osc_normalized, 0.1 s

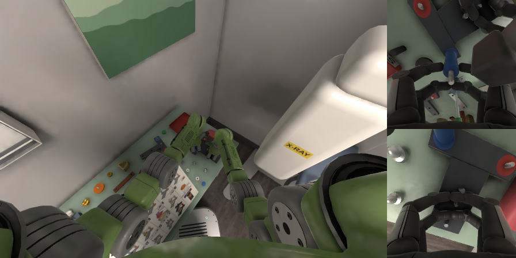R 476 -170 814, 7 15 -99, 92 -39 1, 0, tips 18 -8 130, 18 5 129, -18 6 126, -18 -7 126. L 506 -52 879, -3 9 -100, -98 -21 1, 23, tips 18 18 131, 18 -20 131, -18 -8 125, -18 8 126. Base. Head -7 56. Camera 100 -10 1683, 56 -7 -83, -12 -99 0

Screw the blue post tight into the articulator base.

[0.006, 0.000, -0.007, 0.000, 0.000, 0.000, 1.00, 0.000, 0.000, 0.000, 0.000, 0.000, 0.000, 0.000, 0.000, 0.000, 0.000, 0.000, 0.000, -0.002, -0.005, 0.003, 0.000, -0.006, 0.037, 0.58, 0.000, 0.009, -0.001, 0.000, 0.000, 0.000, 0.000, 0.000, 0.000, 0.000, 0.000, 0.000, 0.000, 0.000, 0.000, 0.000, 0.000]
